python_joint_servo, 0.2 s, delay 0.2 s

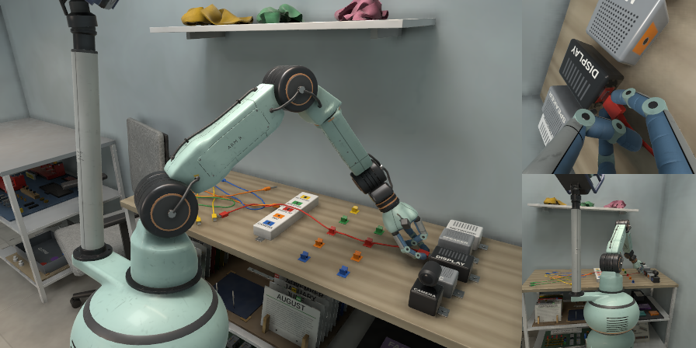R joints 29 41 94 -72 30 -58, 463 -426 36, 8 -66 -75, -4 75 -66, 24, tips 0 28 103, 15 3 146, -17 3 148. Torso joints 228. Base. Camera -478 -604 622, 73 57 -37, 60 -80 -3
arm.servo_j([0.500, 0.723, 1.644, -1.263, 0.526, -1.012])
arm.gripper.move(0.024)
arm.move_thumb(0.000, 0.028, 0.103)
arm.move_index(0.015, 0.003, 0.146)
arm.move_middle(-0.017, 0.003, 0.148)
torso.move(0.228)
base.move(0.000, 0.000, 0.000)

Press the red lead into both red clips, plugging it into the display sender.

arm.servo_j([0.501, 0.725, 1.642, -1.265, 0.527, -1.010])
arm.gripper.move(0.008)
arm.move_thumb(0.000, 0.027, 0.103)
arm.move_index(-0.005, 0.000, 0.135)
arm.move_middle(0.005, -0.002, 0.136)
